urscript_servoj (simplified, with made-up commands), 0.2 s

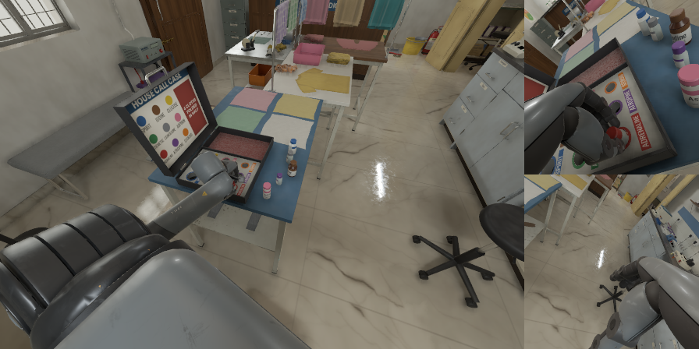R joints 69 137 -50 140 -70 55 -149, 377 -262 369, -1 -1 -100, 100 -1 -1, 96, tips 17 -13 122, 29 106 123, 6 107 125, -18 107 121. L joints -24 36 0 128 9 -71 44, 425 405 63, 1 -1 -100, -89 -46 0, 16, tips 17 -29 124, 25 -62 124, 6 -61 125, -14 -43 56. Torso joints 685. Base. Head 35 49. Camera 114 45 637, 54 38 -75, 58 -82 0
right: servoj([1.1957, 2.3972, -0.8787, 2.4393, -1.2159, 0.9676, -2.6033])
right: rq_move(0)
right: set_thumb([0.017, -0.013, 0.122])
right: set_index([0.029, 0.106, 0.123])
right: set_middle([0.006, 0.107, 0.125])
right: set_ring([-0.018, 0.107, 0.121])
left: servoj([-0.4136, 0.6197, 0.0009, 2.2307, 0.1621, -1.2328, 0.7758])
left: rq_move(214)
left: set_thumb([0.017, -0.029, 0.124])
left: set_index([0.025, -0.062, 0.124])
left: set_middle([0.006, -0.061, 0.125])
left: set_ring([-0.014, -0.043, 0.056])
set_torso([0.685])
set_base([0.000, 0.000, 0.0000])
set_head([0.6179, 0.8496])

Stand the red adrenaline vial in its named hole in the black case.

right: servoj([1.1970, 2.3989, -0.8796, 2.4396, -1.2144, 0.9676, -2.6049])
left: servoj([-0.4158, 0.6184, -0.0011, 2.2294, 0.1616, -1.2312, 0.7759])
left: rq_move(204)
left: set_thumb([0.017, -0.027, 0.124])
left: set_index([0.025, -0.063, 0.125])
left: set_middle([0.006, -0.064, 0.125])
left: set_ring([-0.013, -0.043, 0.056])
set_base([0.000, 0.000, 0.0001])
